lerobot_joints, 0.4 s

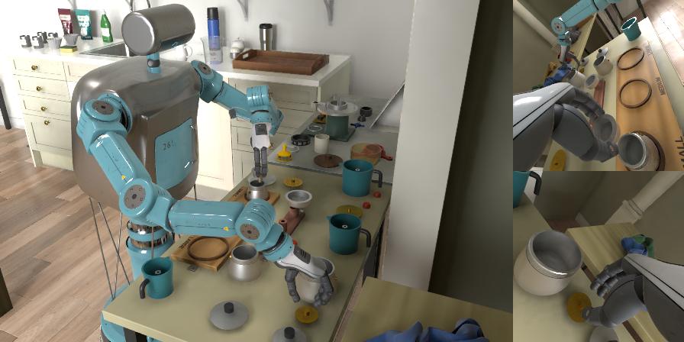R joints 72 31 -34 50 54 -63 -14, 714 -348 55, 0 0 -100, 96 26 0, 29, tips 15 25 124, 24 69 125, 7 69 125. L joints 58 30 -44 132 58 -92 17, 414 59 129, 0 -1 -100, -53 85 -1, 47, tips 15 -15 125, 23 -77 125, 6 -77 126. Torso joints 218. Base. Camera 961 -1095 740, -39 81 -44, 90 43 -2
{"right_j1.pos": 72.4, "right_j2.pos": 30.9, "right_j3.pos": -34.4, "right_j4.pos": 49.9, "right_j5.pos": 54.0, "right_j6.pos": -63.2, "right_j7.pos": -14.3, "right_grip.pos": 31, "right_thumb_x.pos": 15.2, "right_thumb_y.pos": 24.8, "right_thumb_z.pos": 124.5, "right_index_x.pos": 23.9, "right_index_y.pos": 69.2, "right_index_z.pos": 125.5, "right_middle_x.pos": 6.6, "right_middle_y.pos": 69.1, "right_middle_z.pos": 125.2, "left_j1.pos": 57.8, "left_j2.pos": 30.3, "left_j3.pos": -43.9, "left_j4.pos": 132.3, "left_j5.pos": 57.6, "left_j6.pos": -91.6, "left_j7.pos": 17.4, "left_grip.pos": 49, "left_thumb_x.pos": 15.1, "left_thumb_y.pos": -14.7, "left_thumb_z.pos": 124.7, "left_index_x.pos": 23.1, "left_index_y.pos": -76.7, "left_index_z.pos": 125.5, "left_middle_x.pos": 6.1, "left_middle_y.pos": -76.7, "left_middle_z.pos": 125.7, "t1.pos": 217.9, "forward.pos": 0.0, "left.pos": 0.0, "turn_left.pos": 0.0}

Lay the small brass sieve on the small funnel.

{"right_j1.pos": 72.4, "right_j2.pos": 30.9, "right_j3.pos": -34.4, "right_j4.pos": 49.9, "right_j5.pos": 53.9, "right_j6.pos": -63.3, "right_j7.pos": -14.3, "right_grip.pos": 30, "right_thumb_x.pos": 15.2, "right_thumb_y.pos": 24.9, "right_thumb_z.pos": 124.5, "right_index_x.pos": 23.8, "right_index_y.pos": 69.0, "right_index_z.pos": 125.1, "right_middle_x.pos": 6.6, "right_middle_y.pos": 69.2, "right_middle_z.pos": 125.2, "left_j1.pos": 51.5, "left_j2.pos": 35.6, "left_j3.pos": -43.7, "left_j4.pos": 135.6, "left_j5.pos": 57.0, "left_j6.pos": -87.4, "left_j7.pos": 13.7, "left_grip.pos": 32, "left_thumb_x.pos": 15.2, "left_thumb_y.pos": -20.9, "left_thumb_z.pos": 124.3, "left_index_x.pos": 24.1, "left_index_y.pos": -74.8, "left_index_z.pos": 125.5, "left_middle_x.pos": 6.1, "left_middle_y.pos": -73.2, "left_middle_z.pos": 124.8, "t1.pos": 217.9, "forward.pos": -0.1, "left.pos": -0.1, "turn_left.pos": 0.0}
